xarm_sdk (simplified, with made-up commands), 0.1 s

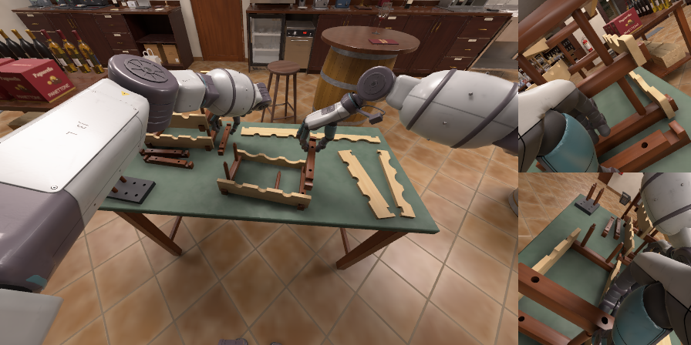R 705 -146 165, 0 1 -100, 15 99 1, 18, tips 22 38 153, 30 77 154, 6 77 154. L 914 234 66, -1 28 -96, 1 -96 -28, 47, tips 22 -24 153, 30 -92 155, 6 -91 155. Base. Head 5 50. Camera 211 5 593, 64 5 -77, 8 -100 0
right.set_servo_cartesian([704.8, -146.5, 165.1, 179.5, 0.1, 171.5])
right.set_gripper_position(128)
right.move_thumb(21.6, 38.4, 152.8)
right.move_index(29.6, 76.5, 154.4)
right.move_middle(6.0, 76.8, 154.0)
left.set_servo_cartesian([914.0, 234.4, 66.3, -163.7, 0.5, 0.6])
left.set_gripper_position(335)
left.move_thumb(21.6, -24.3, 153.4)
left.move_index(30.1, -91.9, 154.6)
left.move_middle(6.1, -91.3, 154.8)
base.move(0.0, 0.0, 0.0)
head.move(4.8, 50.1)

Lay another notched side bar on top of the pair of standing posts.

right.set_servo_cartesian([704.9, -145.3, 165.5, 179.5, 0.0, 171.5])
right.set_gripper_position(21)
right.move_thumb(24.5, 65.6, 143.2)
right.move_index(29.7, 58.9, 147.9)
right.move_middle(6.6, 68.0, 150.4)
left.set_servo_cartesian([913.8, 236.3, 57.8, -164.0, 0.2, 0.4])
left.set_gripper_position(337)
left.move_thumb(21.8, -24.7, 153.4)
left.move_middle(6.1, -91.4, 154.6)
base.move(-0.1, 0.0, 0.0)
head.move(4.7, 50.0)
